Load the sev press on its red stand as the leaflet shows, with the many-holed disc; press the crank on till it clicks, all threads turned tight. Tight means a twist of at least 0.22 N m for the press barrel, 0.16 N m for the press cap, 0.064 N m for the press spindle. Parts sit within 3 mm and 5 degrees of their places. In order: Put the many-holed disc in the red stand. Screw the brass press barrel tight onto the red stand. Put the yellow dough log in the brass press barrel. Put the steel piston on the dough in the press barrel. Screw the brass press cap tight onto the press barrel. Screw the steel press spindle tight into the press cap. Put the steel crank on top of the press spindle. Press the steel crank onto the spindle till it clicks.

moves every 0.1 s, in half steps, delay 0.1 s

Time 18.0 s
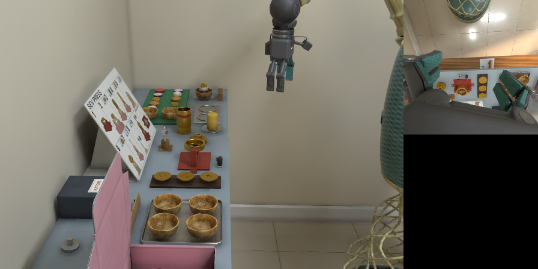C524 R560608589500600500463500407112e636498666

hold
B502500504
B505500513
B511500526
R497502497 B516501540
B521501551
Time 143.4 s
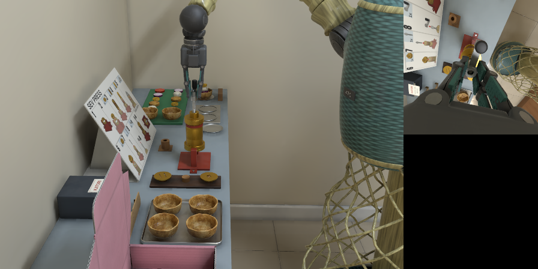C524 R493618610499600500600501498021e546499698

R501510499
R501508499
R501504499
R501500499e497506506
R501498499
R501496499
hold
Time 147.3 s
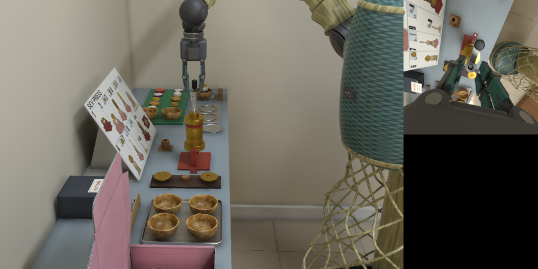C524 R493613609499600500600501498032e548498700

hold
hold
hold
R501502499
R501508499
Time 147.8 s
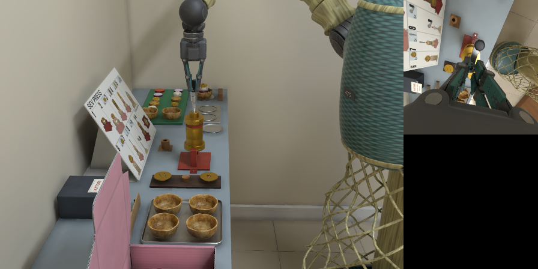C524 R493613610500600500600500498012e548498700

R500512500
R500514500
R500518500
R500524500
R500530500
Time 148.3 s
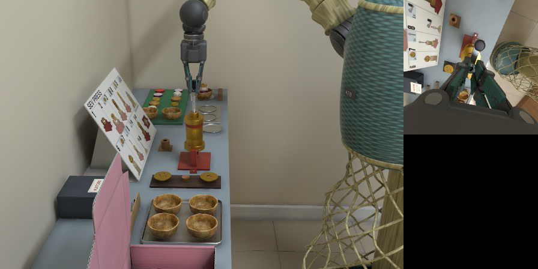C524 R493614609499600500600501498012e548498700

R500536500
R500538500
hold
R500532500
R500520500
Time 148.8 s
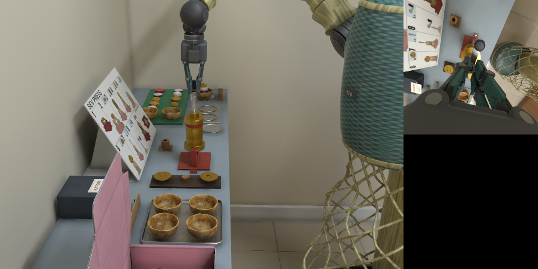C524 R493614610499600500600501498013e547498699

R500508500
R500498500
R500494500
R501494499
R501496499
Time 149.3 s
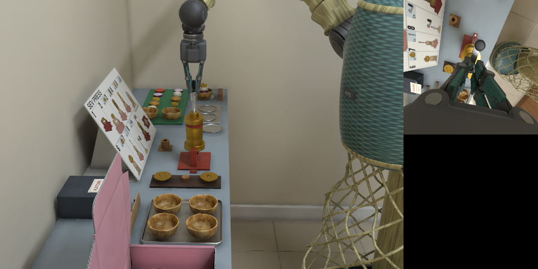C524 R493614610500600500600500498012e548498699

hold
hold
R500500500500500500520
hold
hold
hold
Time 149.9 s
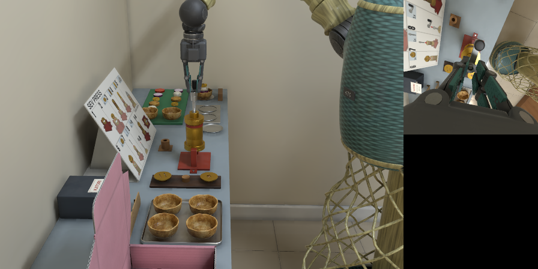C524 R493614610500600500600500498028e548497699

R501502499
R501506499e494508503
R499512499
R499514499
R501512499
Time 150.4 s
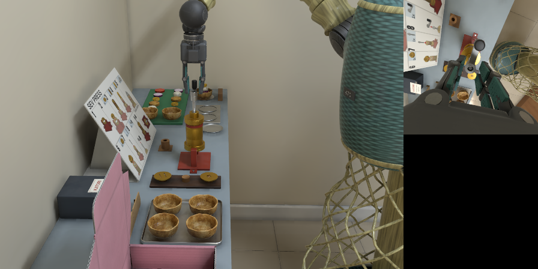C524 R493615610500600500600500498032e547498700

hold
hold
hold
hold
R500500500500500500480
hold
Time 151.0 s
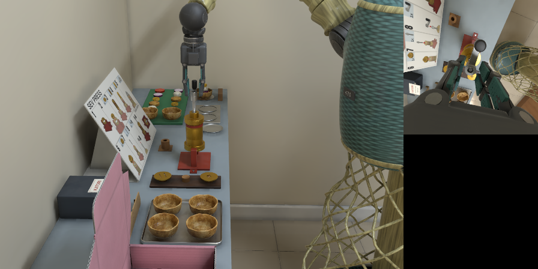C524 R493616610500600500600500498032e547499699

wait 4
R501498499
R501496499
hold
hold
hold
R500494500500500500540
R500494500500500500540
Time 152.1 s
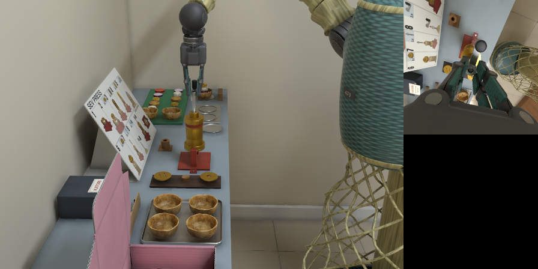C524 R493616610500600500600500498021e547499699

R501494499500500500540
R501500499500500500540
R499502499500500500530
R500500500
hold
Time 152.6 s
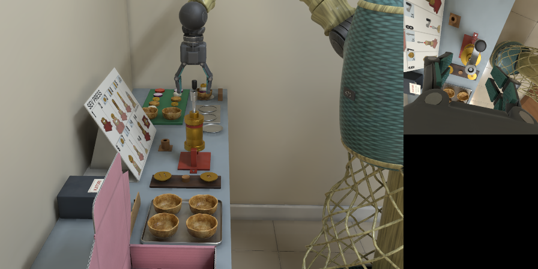C524 R493616610500600500600500498089e547499699

hold
R500494497
R500486497
R501468499
R501444499
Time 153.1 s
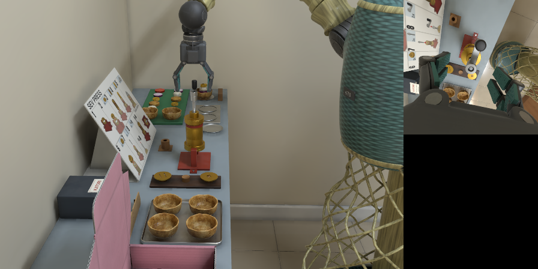C524 R493614609500600500600500498090e548498700

R500426500e528486515
R501416499e529486517
R500424500e528484512
R500434500e524486505
R501454499
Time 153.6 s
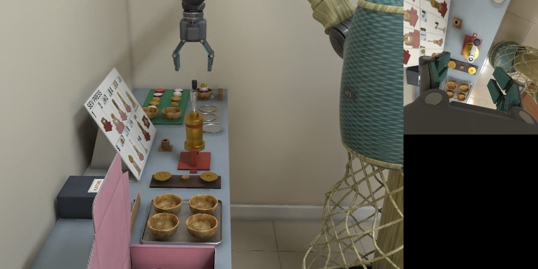C524 R493596610499600500600501498090e555494703

R501470499
R499484499
R499494499
hold
R501500499
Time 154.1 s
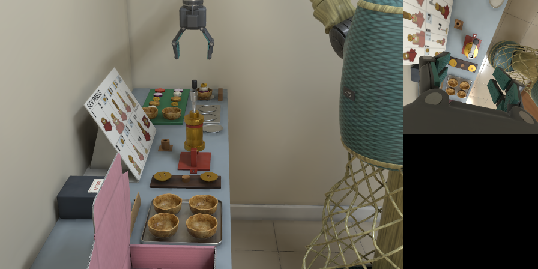C524 R493588610500600500600500498090e558492703

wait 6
R500500497
hold
hold
hold
hold
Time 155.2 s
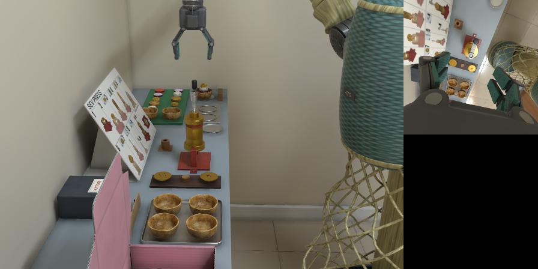C524 R493588609500600500600500498090e558492703

hold
hold
hold
hold
hold
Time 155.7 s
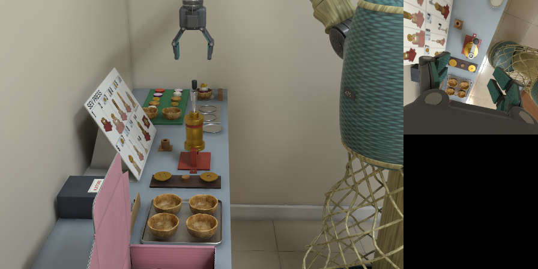C524 R493588609500600500600500498090e558492703

hold
hold
hold
hold
hold
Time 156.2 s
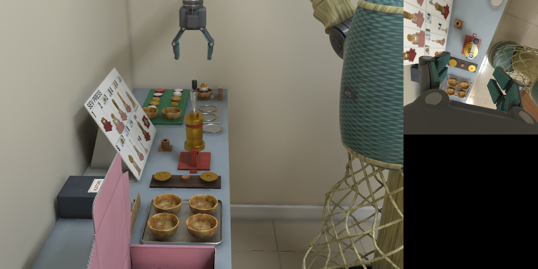C524 R493588609500600500600500498090e558492703

done
